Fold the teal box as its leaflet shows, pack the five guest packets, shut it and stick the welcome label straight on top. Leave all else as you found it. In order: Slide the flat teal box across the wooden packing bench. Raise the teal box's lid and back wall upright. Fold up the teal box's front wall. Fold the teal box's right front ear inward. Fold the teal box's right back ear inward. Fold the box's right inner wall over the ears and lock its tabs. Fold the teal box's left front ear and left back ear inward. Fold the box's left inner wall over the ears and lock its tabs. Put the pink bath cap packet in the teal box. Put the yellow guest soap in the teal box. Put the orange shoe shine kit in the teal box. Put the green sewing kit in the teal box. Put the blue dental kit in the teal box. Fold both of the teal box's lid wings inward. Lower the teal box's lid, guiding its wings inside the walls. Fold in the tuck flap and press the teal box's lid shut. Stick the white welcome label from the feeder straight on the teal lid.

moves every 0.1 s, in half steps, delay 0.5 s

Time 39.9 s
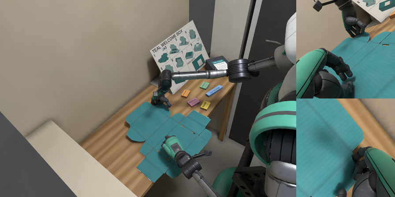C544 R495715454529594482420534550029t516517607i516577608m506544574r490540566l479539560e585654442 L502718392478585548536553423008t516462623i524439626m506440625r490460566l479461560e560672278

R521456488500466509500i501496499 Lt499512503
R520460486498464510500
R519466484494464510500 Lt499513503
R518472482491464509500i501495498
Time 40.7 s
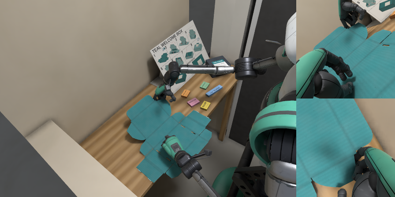C544 R501703452525597492406526524029t516517607i516579608m506543574r490540566l479539560e596658449 L502718392477585548536553424009t515463623i524439626m506440625r490460566l479461560e560671278

R512484479492468506500 L502516499t501515503
R509490482493474504500 Lt501516503
R502500490497490499500m500500502
R494510496504506494500i500499500
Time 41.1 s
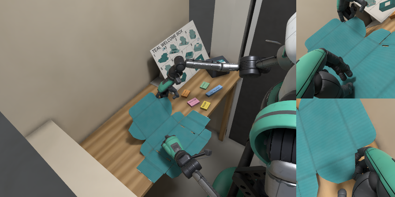C544 R505697450519598491402519501029t516517607i516578607m506543573r490540566l479539560e602659452 L502717392477585548536553424010t514464624i524439626m506440625r490460566l479461560e560671278

R486522503506518490500 Lt501517503
R481528507510526488500i500501501
R481534507511530486500 Lt502518503
R481536507511532486500i500502501
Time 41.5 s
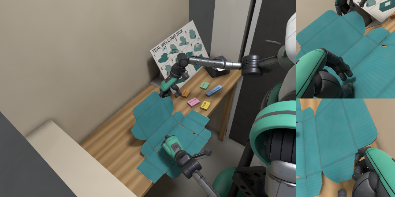C544 R507693447515598489402513482027t516517607i517574606m506544574r490540566l479539560e605659454 L502717392477584548536553424010t514464624i524439626m506440625r490460566l479461560e560672278

R483538506511532486500i499502501 Lt502519503
R483540506509534487500
R483546506507534488500i500502500m500500504
R481550503505534487500
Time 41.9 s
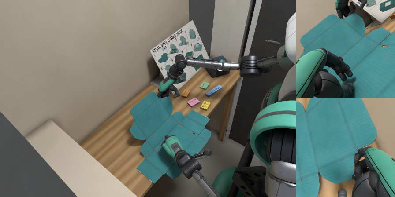C544 R505696449519598491402519497027t516517607i517574607m506543573r490540566l479539560e603659453 L502717392477584548536554424011t514465624i524439626m506440625r490460566l479461560e560672278

R479554503503534487500m500500502 Lt502519502
R481554503499534489500
R485552501498530492500i500498500m499499499
R488548499499526494500 Lt502519503
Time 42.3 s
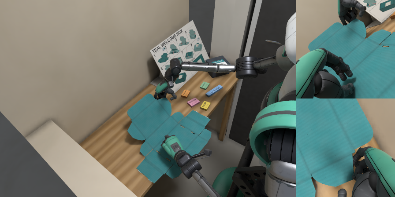C544 R501702452525596490407527524028t516517607i516577608m506544574r490540566l479539560e595657449 L502717392477584548536554424011t515466624i524439626m506440625r490460566l479461560e560672278

R495532498501516497500i500497499m499499498
R498516496 Lt502519503
Ri501497499m500500498
Ri501497499m500499498
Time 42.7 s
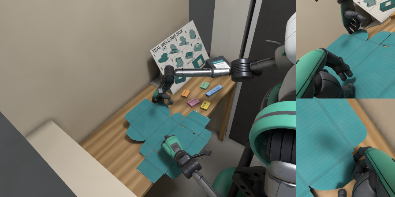C544 R498711453529594485416533542030t516517607i516579608m506544577r490540566l479539560e590656445 L501717392477584548536554424012t515466624i524439626m506440625r490460566l479461560e560672278

Ri501496499
Rm501499498 L506508495t502526502i500494500m500494500
L510488488t502533501i500488500m500488500
L503472479496498495500t502539499i500485500m500484500e524498490
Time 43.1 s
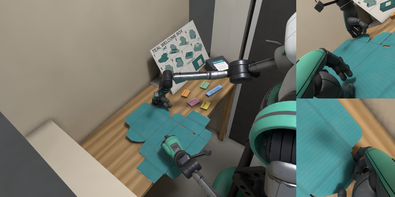C544 R496715454529594482421534550029t516517607i516578608m505544575r490540566l479539560e587655441 L501717392477584548536554424012t515466624i524439626m506440625r490460566l479461560e560672279

Ri500499499 L483472466490492485500t501535497e522500496
L465482460487486478500t499523496e508504503
Ri499500499 L451488459483484475500t501505498e490504507
Rm500501501 L447494459482484473500t500483502e481504511
Ri499501500 L447494459481484471500t500477502
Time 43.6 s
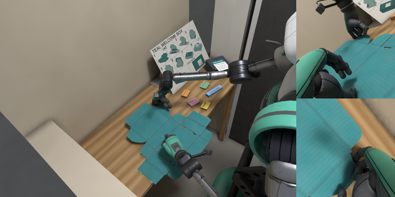C544 R496716453529594482420534550027t516517607i517575607m507543573r490540566l479539560e587656441 L502714391478585547537552423044t518487626i524429626m507429625r490460566l479461560e562671277

L447496459481484471500t499480501
Rm499500501 L447496461482484473500t497489500
L447496459482484473500
L445500460482484473500
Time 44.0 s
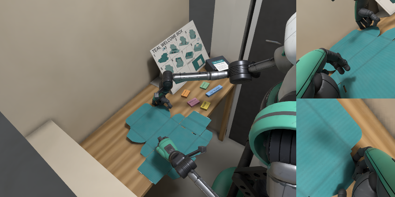C544 R497716453529594482420534550027t516517607i516575607m507543573r490540566l479539560e587656441 L495712383487592538550539423069t518507622i524424626m507423625r490460566l479461560e562672277

Ri499500500m500500501 L446512467484486477500t500499500
L449532478488490486500
L463546489
Ri500500499 L483546497499498498500
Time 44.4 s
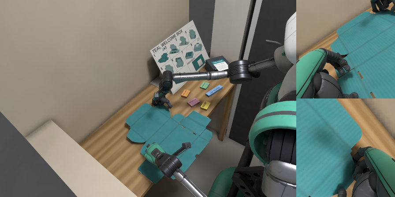C544 R496716453529594482420534550028t516517607i516576607m506544574r490540566l479539560e587656441 L485711375502597526565518426047t516484624i524424626m507423625r490460566l479461560e556672280

L496534500500500500500
L501522497
hold
Lm499498502
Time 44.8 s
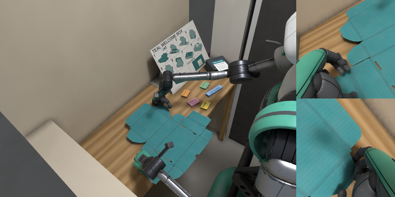C544 R496716453529594482420534550028t516517607i516577608m506543575r490540566l479539560e587656441 L475715368514597518572502431045t515483624i524424626m507423625r490460566l479461560e546670283

hold
Rm501500500 L503520496t499499501
L503508496m499497502
Rm500500499 L504496494m499496502
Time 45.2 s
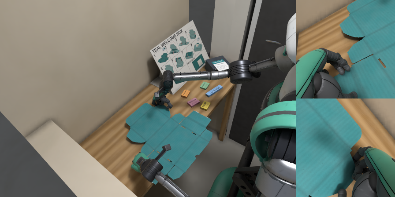C544 R497716453529594482420534550029t516517607i516577607m506544575r490540566l479539560e587655441 L474718368514597518572502431045t516483624i524424626m507424624r490460566l479461560e545671285

Ri499500500 L508496489t499500500m499497502
L512500483500498500500
L511512486
L507524492m499502500
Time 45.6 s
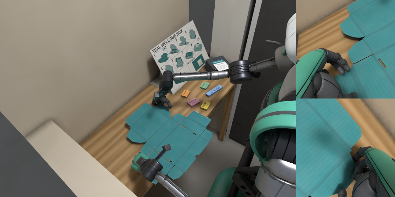C544 R497716453529594482420534550029t516517607i516577607m506544575r490540566l479539560e587656441 L474718369514597518572502431045t516484624i524424626m507425625r490460566l479461560e545671285

Ri500500501 L503526496
Lm499503500
Ri500499500 Lt501500500m499504500
L505524496m499504500
